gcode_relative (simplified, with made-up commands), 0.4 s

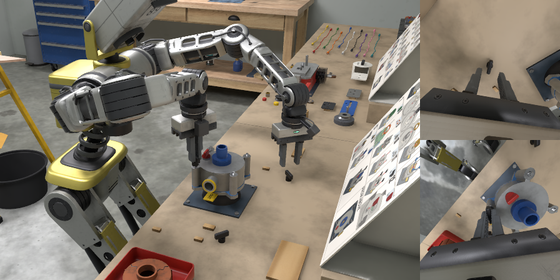R 315 -98 148, 0 0 -100, 61 79 0, 9. L 546 95 67, 0 0 -100, -82 -57 0, 36. Base. Camera 665 -1103 728, -26 85 -45, 96 29 0

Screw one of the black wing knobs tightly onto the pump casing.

T1 G91 G1 X0.0 Y-0.2 Z-0.4 A-0.1 B-0.1 C-39.5 S0.0
T2 G91 G1 X1.5 Y-0.6 Z-33.7 A0.5 B-0.2 C0.6 S36.1
